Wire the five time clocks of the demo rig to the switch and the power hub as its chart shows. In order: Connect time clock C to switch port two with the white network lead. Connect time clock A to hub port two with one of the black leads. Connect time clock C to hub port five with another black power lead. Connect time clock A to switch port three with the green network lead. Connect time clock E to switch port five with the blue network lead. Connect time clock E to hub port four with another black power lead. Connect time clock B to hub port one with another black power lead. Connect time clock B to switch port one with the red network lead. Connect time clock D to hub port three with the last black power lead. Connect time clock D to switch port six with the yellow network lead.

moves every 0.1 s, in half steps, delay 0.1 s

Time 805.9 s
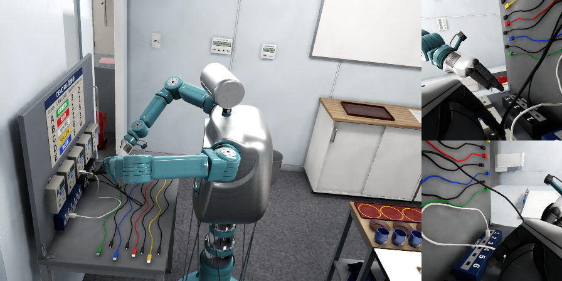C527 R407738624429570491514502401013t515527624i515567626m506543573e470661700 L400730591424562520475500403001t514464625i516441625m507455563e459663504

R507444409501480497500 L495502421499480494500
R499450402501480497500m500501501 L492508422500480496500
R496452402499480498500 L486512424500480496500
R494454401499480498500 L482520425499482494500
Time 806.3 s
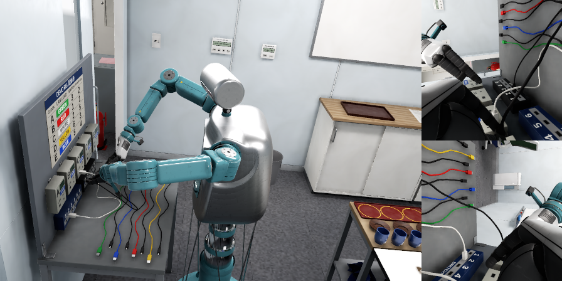C527 R408728607432571483526502403013t515527624i515567626m506543574e465653689 L399731576424564510488501401001t514464624i516441625m507455563e463662496

R492452402499480498500 L478522430500482496500
R490452403499478498500 L477522437499486498500
R485452406501478497500 L475520445499492498500
R474454414501478497500 L473518463
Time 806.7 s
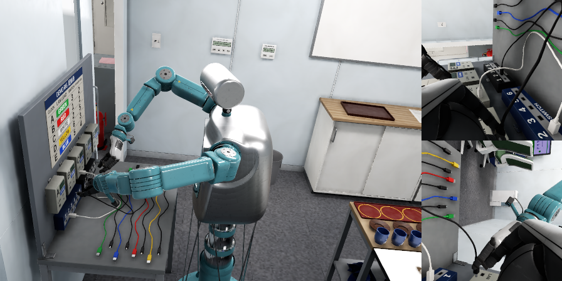C527 R406718585436572472541501409013t515527624i515567626m506544574e460645672 L394735561425567501499500400001t514464624i516441625m507455563e467665490

R463456424499480498500e486514428 L470514475
R458466441499482498500e486534446 L472510490
R460474460499486498500e485542456 L476506497
R475486479500492500500 L487502500
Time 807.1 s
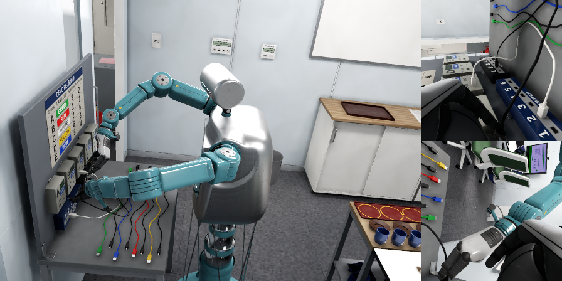C527 R399710570443574464553500415013t515527624i515567626m506544574e457647656 L388738557426567501499500400001t514464624i516441625m507455563e466666490

R490496494
hold
hold
hold
R497486479503496496500
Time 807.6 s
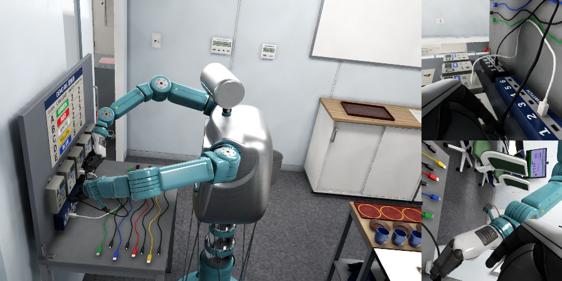C527 R397709569443574463555500417013t515527624i515567626m506544574e456650652 L387738557426567501499500400001t514464624i516441625m507455563e466667491

R495474457504492491500e498518446
R494470448504492491500e500530434
R495476457505494493500e503530439
R496482477504496495500e506516456
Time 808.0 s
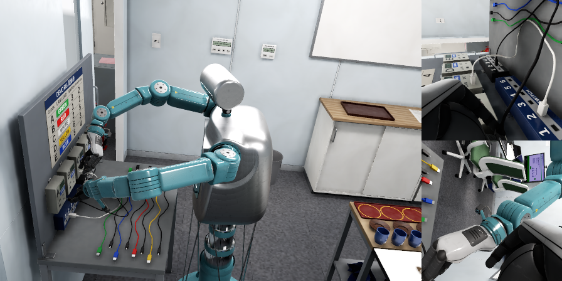C527 R396705561449577462559500419013t515527624i515567626m506544574e456654643 L387739557426567501499500400001t514464624i516441625m507455563e466667491

R501496493
hold
hold
hold
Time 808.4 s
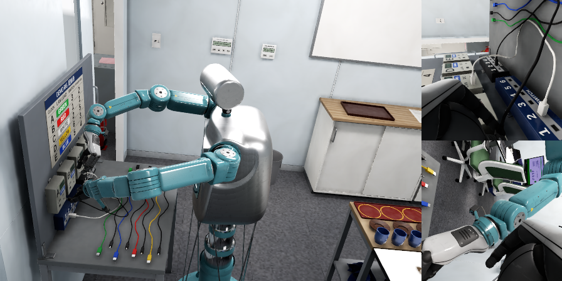C527 R396703558451579463561500420013t515527624i515567626m506544574e457656637 L387738557426567501499500400001t514464624i516441625m507455563e466667491

L498498501503498496500
L496498500505496493500
L493496499504494491500
L495496498504494491500
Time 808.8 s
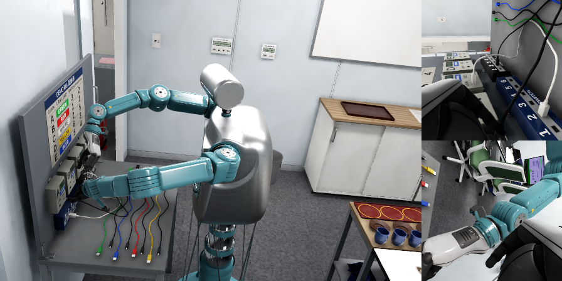C527 R396703558451579463560500420013t515527624i515567626m506544574e457656638 L387738557428569501501502400001t514464624i516441625m507455563e465666492

L496498500
L496498500
L493500499
L493500499500502500500
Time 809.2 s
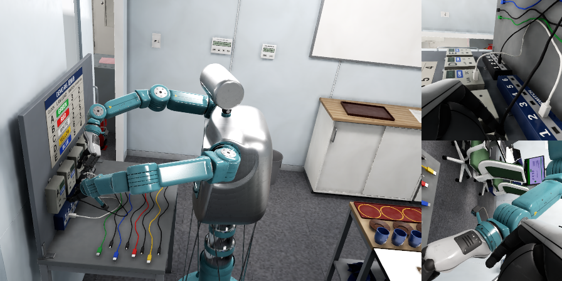C527 R396703558451579463560500420013t515527624i515567626m506544574e457656638 L386738557430572500503504400001t514464624i516441625m507455563e464664493

L493502499500504500500
L492500498500504500500
Lt501491497i501508497
Lt502490496i502510496
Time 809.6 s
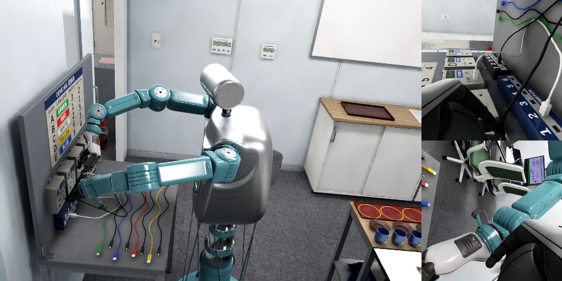C527 R396703558451579463560500420013t515527624i515567626m506544574e457656638 L385738557431572502501504400001t515464624i516442625m507455563e464664494

Lt502488496i502511496
Lt501487495i502513495
Lt502482493i503517493
L493500499496506500500t503472487i505527487m500500501
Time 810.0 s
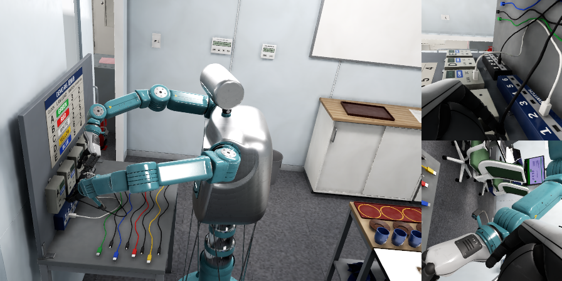C527 R396703558451579463560500420013t515527624i515567626m506544574e457656638 L385738557431572502501504400000t516464624i516442625m507455563e464664495

L490500499489512501500t504470485i506529485
L487498498489512501500
L486498499494508501500i506530485m500500499
L485500497t502471486
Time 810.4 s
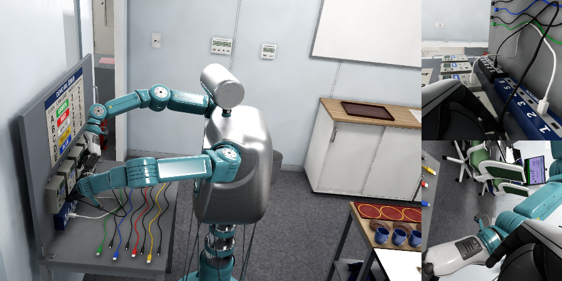C527 R396703558451579463560500420013t515527624i515567626m506544574e457656638 L384738557431572503494499400000t517462623i516442625m507455563e462661498

L483502493
L483500493
L484498495
L483500498
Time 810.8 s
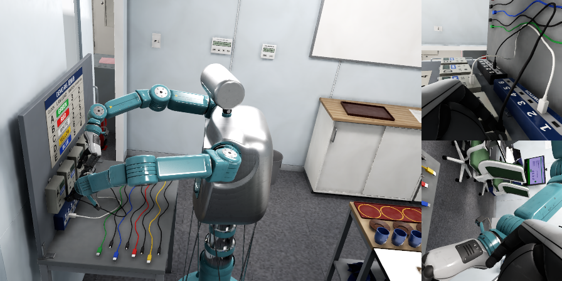C527 R396703558451579463560500420013t515527624i515567626m506544574e457656638 L383738557431572504492498400000t518461623i516442625m507455562e461661499

L481502499
L486504499t500472486i506531483
L488502495
hold
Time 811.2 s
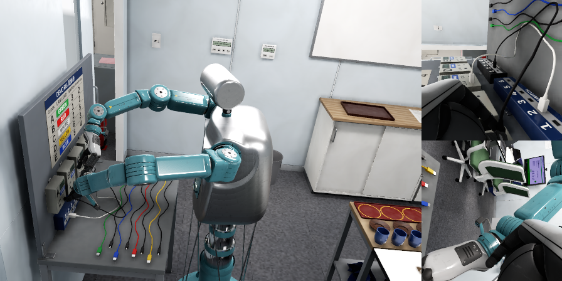C527 R396703558451579463560500420013t515527624i515567626m506544574e457656638 L382738557431572504492498400000t518462623i516442625m507455562e461661500

L488500495
L492500498503494501500
L496500500504490500500
L497500499505488502500
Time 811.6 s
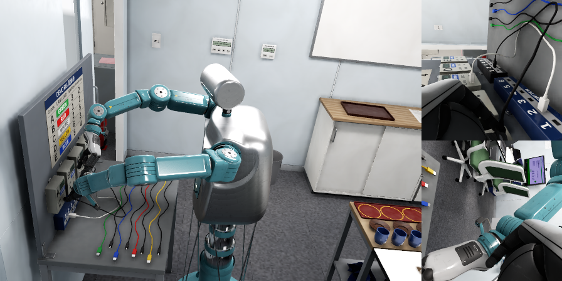C527 R396703558451579463560500420013t515527624i515567626m506544574e457656638 L382738557431572503495499400000t517462623i517442625m507455562e462662499

L498500501505488502500
hold
hold
hold
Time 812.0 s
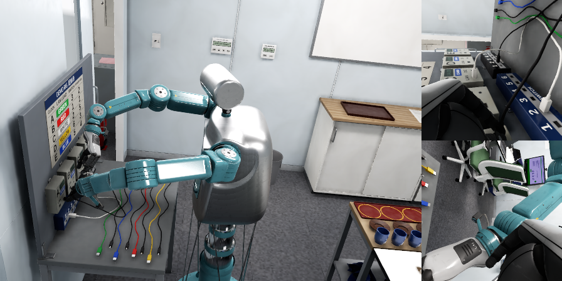C527 R396703558451579463560500420013t515527624i515567626m506544574e457656638 L382738557430572501501502400000t516462623i517442625m507455562e462663497

R511504519t500499500i500501500 Lt500485494i502516493
R526508538e494478572 Lt500499500i500501500
R539510559e496474598 Lt500501500i500499500
R545514566 L497496499t500501500i500499500
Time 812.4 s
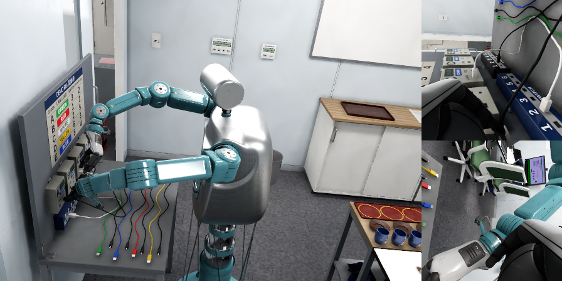C527 R398704562451579463560500420014t515526624i515567626m506544574e456653645 L382738557430572501501502400000t516464624i516442625m507455562e462663497

R540518565500506500500 L500496500t500501500i500498500
R527522558500512500500 L507494501t500502500i500498500
R509520550498520501500 L516490500t500506500i500495500m500501504
R492518543498528501500 L524484498t499506500i499496500m500501506
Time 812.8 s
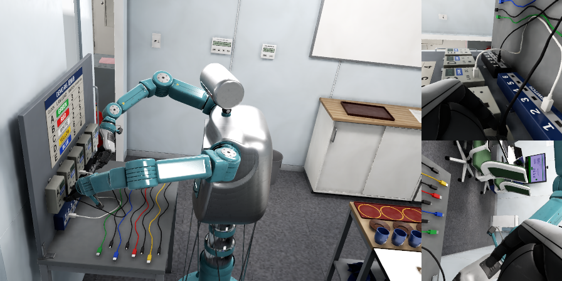C527 R406707576448578465556500417015t515526624i515568626m506544574e458648664 L383737557430572501501502400004t516466624i516439625m507455562e463662497

R483518539498532501500 L533474498502498499500m499500507
R483518539498532501500 L541468496502496499500m500500504
R485520543501532502500 L532468487500488500500m500500502
R486522544501532502500 L518470479498480501500m500500502
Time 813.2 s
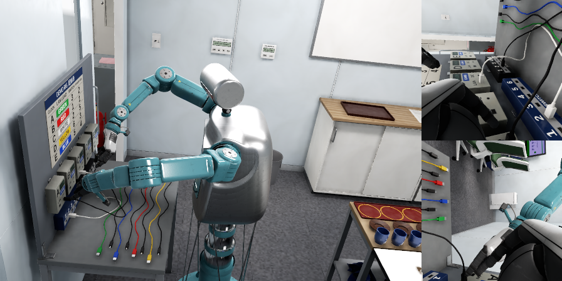C527 R403711585441577476537499407015t515526624i515568626m506544574e460644670 L389732556430572500502503400011t515472624i516435625m506456569e466658492

R487522546499532503500 L514476479498474501500
R485524547499532503500 L515482485500474500500m500500502
R487524551501532502500 L512492493501474502500m500500502
R489524551501532502500 L510500501499474503500m500500502
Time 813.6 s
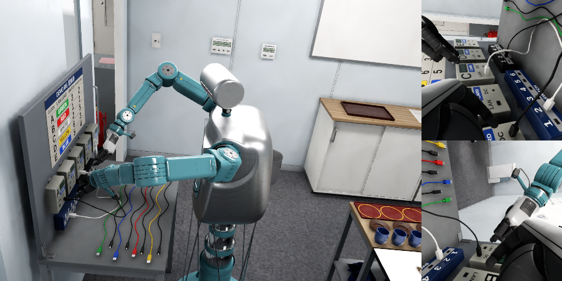C527 R400716596436576490514499401015t515526624i515568626m506544574e462639671 L393727552431571488519502402011t515472624i516435625m506456571e470653488

R490524553501532502500 L509510504498474501500m500500502
R491526555499532503500e504492498 L507514505498474501500
R495526557500532504500e502502512 L505516504498474501500
R497526561502534504500e501510522 L505518504500474500500e485526515
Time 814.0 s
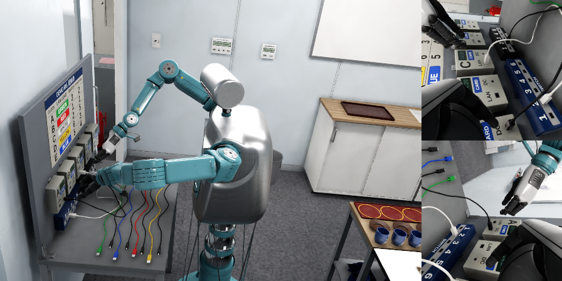C527 R398721608434575506490499401015t515526624i515568626m506544574e464636670 L395728552434570474538502408011t515472624i516435625m507456574e469657489

R500526562503534501500e501514527 L505518504500474500500
R501526561501532502500e499520528 L506520503498474501500
R505526563501532502500e501520531 L508520502498476501500
R506524565502532504500e502526538 L510518501498476501500
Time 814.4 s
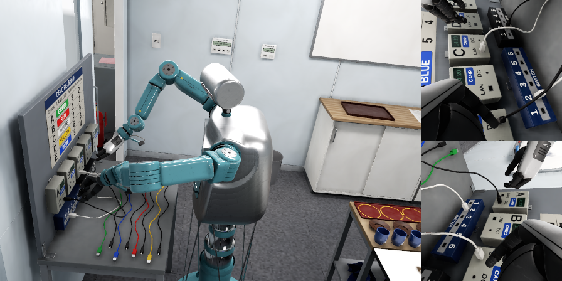C527 R397727621436574522466499406015t515526624i515568626m506544574e464639676 L397732552440570462555502417011t515472624i516435625m507456574e465661493

R509524566502532504500e503536544 L512520500498474501500
R511526567501532502500e506542549 L513520502498474501500
R514526567501532502500e510550556 L514520501498474501500
R517526568503534501500e512556555 L517520502498474501500
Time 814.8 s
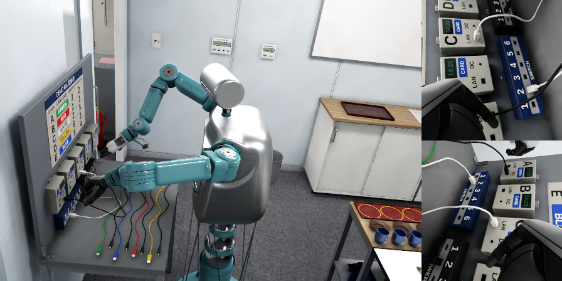C527 R399732636442573537445499417015t515526624i515568626m506544574e465646685 L399736552448570451570501428011t515472624i516435625m507456574e462665498

R520524569503534501500e515552549 L519520501498474501500
R522526570504532503500e519554547 L521522500498474501500
R524528569502532504500e523558547 L522524499498474501500
R525528566501532502500e526560543 L523524501500474500500
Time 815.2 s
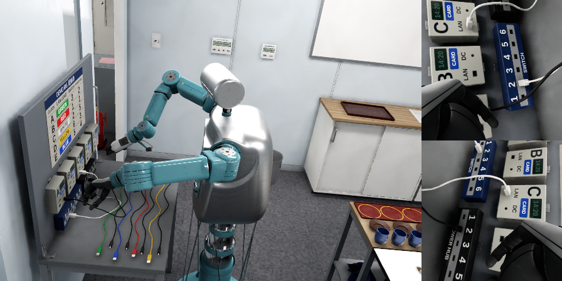C527 R404738652453571552426500433015t515526624i515568626m506544574e468658696 L404740551458569441582501443011t515472624i516435625m507456574e458669504

R528530567503532501500e525560537 L527528499499474498500
R528532564503532501500e524556530 L528532496497474499500
R529532562503532501500e518540520 L527532495498474501500
R533532560504532503500 L528532494498474501500
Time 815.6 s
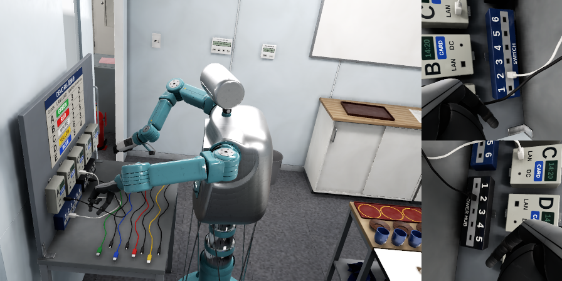C527 R410744667466570562412500452015t515526624i515568626m506544574e474670705 L410746551471568433592501460011t515472624i516435625m507456574e456676510

R533536557504532503500 L529536491497474499500
R532538555503534501500 L531538490497474499500
R532538551503534501500 L532540487500474500500
R532538546503532501500 L533542484500474500500e501524522
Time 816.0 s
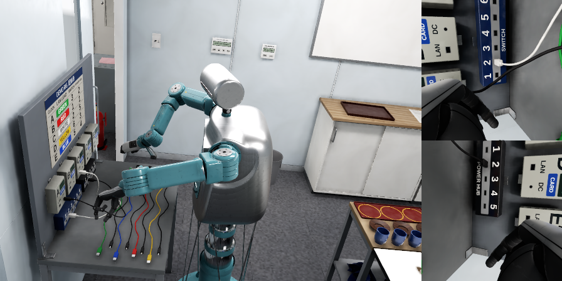C527 R418751679481569570403500475015t515526624i515568626m506544574e476676707 L416754549484567428598500479011t515472624i516435625m507456574e456683515

R532540542502532499500 L530542484497476499500
R530544538502530499500 L529540486497478499500
R518550524502518499500 L522540495500486500500
R507552512e491526484 L514536504500494500500
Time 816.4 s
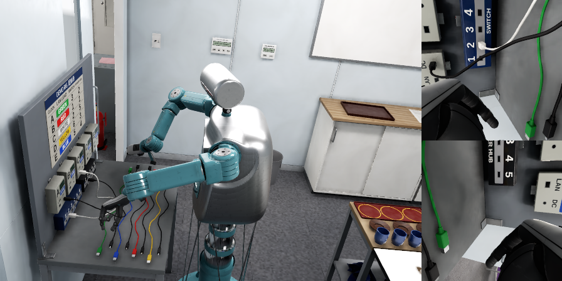C527 R426760689498568574400500498015t515526624i515568626m506544574e477682706 L424763545497567426600500497011t515472624i516435625m507456574e457690519

R501546506 L508532507
R499536503 L506526506
R500518500e505518497 L502514504
R500506500
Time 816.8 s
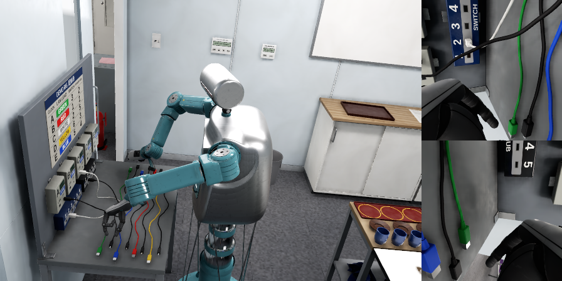C527 R426770691500567574400500501015t515526624i515568626m506544574e476687704 L426769546500567425600500499011t515472624i516435625m507456574e458695522

R501500502
hold
R500502500 L500504500
R502520499503500501500 L499522498500496500500
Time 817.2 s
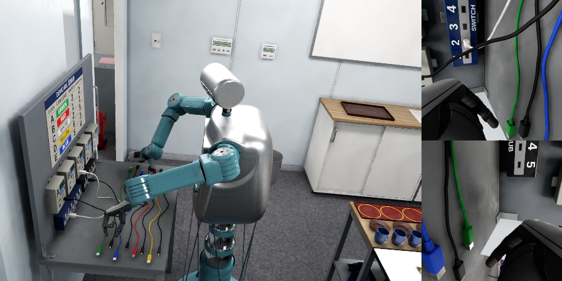C527 R427771691500567574400500500015t515526624i515568626m506544574e477688704 L426770546499567426600500499011t515472624i516435625m507456574e458695523

R504538500 L499540498502494499500
R503542501 L500542500
R501534502 L500534500
R500524500 L502526499
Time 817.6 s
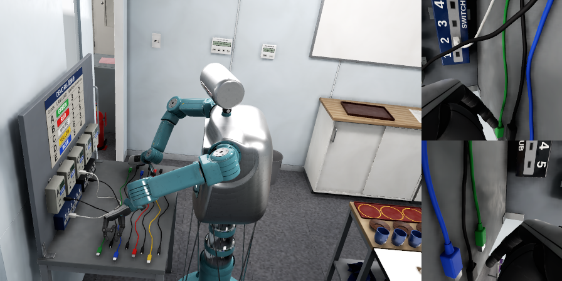C527 R427777691500566575400500501015t515526624i515568626m506544574e476693701 L426777546502567426600500502011t515472624i516435625m507456574e460700525

R500516500 L500516500
hold
hold
Ri500499500 L500502500t500498500i500502500
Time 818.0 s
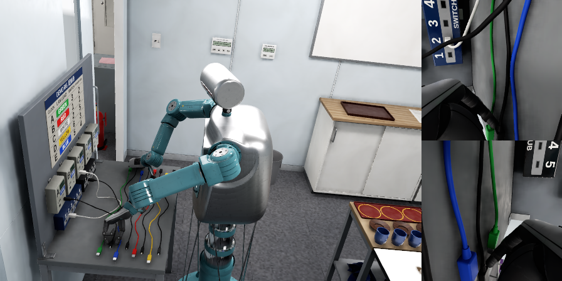C527 R427780691500566575400500501015t515526624i515568626m506544574e476695700 L426780546502567426600500502011t515472624i515435625m507456574e461702526

L500502500t501494499i501506499m500500498
R500502500t501503500i500497500 Lt501489497i501510497m500500497
Rt500505500i500494500 Lt502485496i503515495m500500497
Rt501505500 L500502500t501488496i502512496m500500497
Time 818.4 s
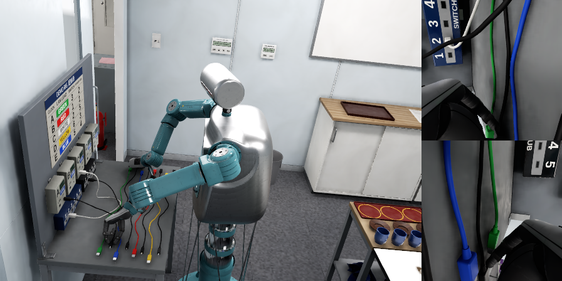C527 R427780691500566575400500500013t514527624i515567626m506544574e476695700 L426780546502567426600500502001t515465622i516441624m507456571e461702526

Rt501505500i501493500 Lt501492498i501509498m500500497
R500504500t501504500i501493500 Lt501491497i501510497m500500497
Rt500505500i501492499 Lt501490497m500500497
Rt500505500i501491499 Lt501488497i502512496m500500497
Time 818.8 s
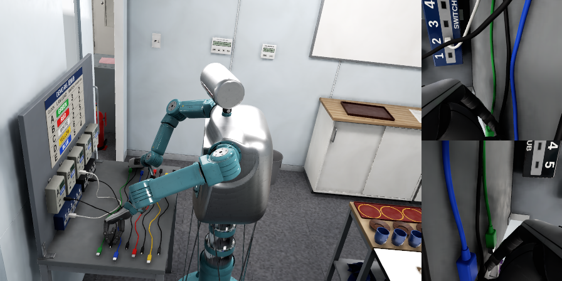C527 R427780691500566575400499500006t515532625i515561627m506544574e476695700 L426780546501567426600500502000t515464623i516442624m507456568e461702526

Rt501504499i501492498 Lm500500497
Rt501510496i502486495m500500497
R503504501t502516494i503481492 Lt501487495i502513495m500499498
Rt502517494i503481492m500500497
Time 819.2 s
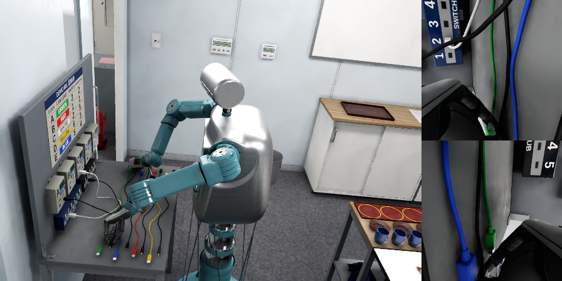C527 R427780691500566575400499500003t515533624i516559626m506544572e476695700 L426780546501567426600500502000t515464623i516442624m507456564e461702526

Rt502517494i503481492m500500497 L500504500
Rm500500497
Ri503481493m500500497
Rm500500497
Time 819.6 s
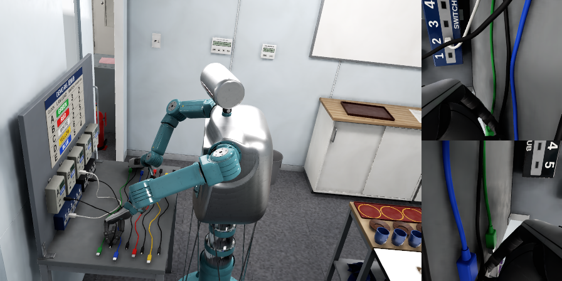C527 R427780691500566575400499500003t515534624i516559626m507544569e476695700 L426780546501567426600500502000t515464623i516442624m507455564e461702526

hold
Rm500500497
hold
Rm500500497 L502502499
R503496501 L502494499e494492501
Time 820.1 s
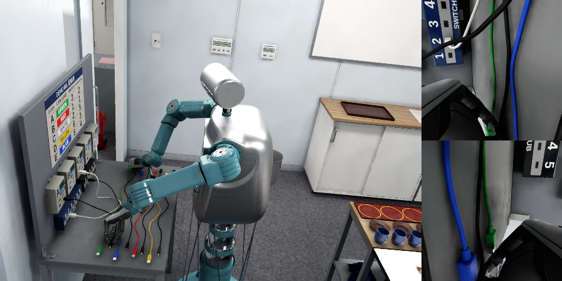C527 R427780691500566575400499500003t515534624i516559626m507544565e476695700 L426780546501567426600500502000t515464623i516442624m507455564e461702526

R503486501 L500484500
R500472500t502514496i503483494m500501499e499478510 L498472501t502489497i502511496m500500499
R500464500t501509498i502489497m500501499e499474510 L500466500t502494499i501506499
R500476500t501508498i502490497 L499476498t501496499i500504499
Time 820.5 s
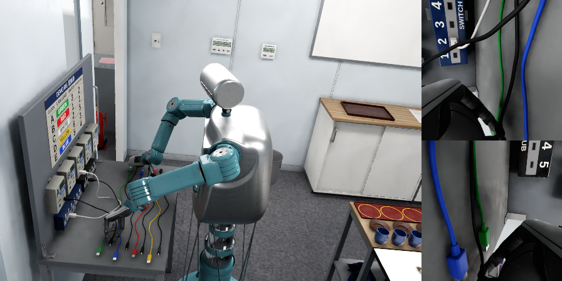C527 R427776691500567575400500500004t515533624i516558626m507545563e476693701 L426776546501567426600500502000t515464623i516442624m507455563e459699525

R500492500 Li501505499
Ri501491497 L500500500
Lt501494499i501506498
R503496501 L503496501
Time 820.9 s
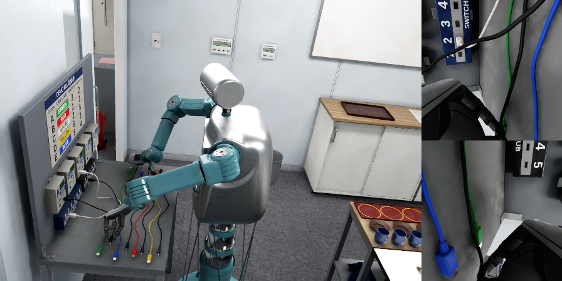C527 R427774691500567575400500500005t515532624i516558626m507545563e476691702 L426774546502567426600500502001t516465623i516442625m507455563e459698524

R519478501 L514476504500504500500
R541458500 L529454507500508500500
R561442499 L547438506500512500500
R570434498t502511497i502489496 L559430504498514501500t500492498i501508498e491464475
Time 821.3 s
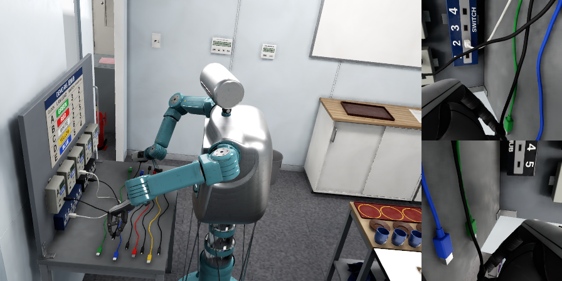C527 R433768691500567574400500500005t515532624i516558626m507545563e478688706 L430768547498568426600500498001t516465624i516442625m507455563e458695522

R574438498t502513496i502487495e531470536 L568438499498516501500t500491497i501509497e493468479
R574446498t502515496i502486495 L572450497500516500500t501489496i502511496e492462493
R567456498t502516495i503484495e539494529 L563460495499512498500t501488495i502513495e485450515
R556466499t502518494i503483494e539506525 L553470494497508499500t501486495i502514495e482448530
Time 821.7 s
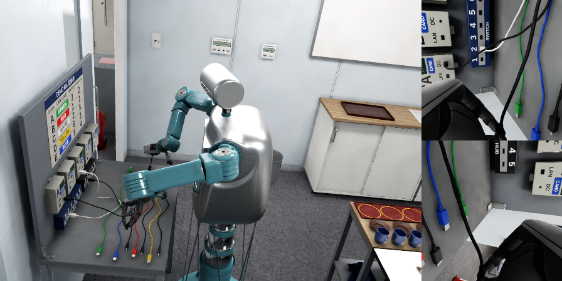C527 R450754690499567574400499500004t515533624i516558626m507545563e488683715 L445754547488568428599501484000t515464624i516442625m507455563e456684518

R533482502t502518494i503481493 L532484496497504499500i503515495e488466525
L511494499
Rt502515495i503484494 Lt501488496i502512495
R499502498t501510497i502489496 Lt501493498i500507497
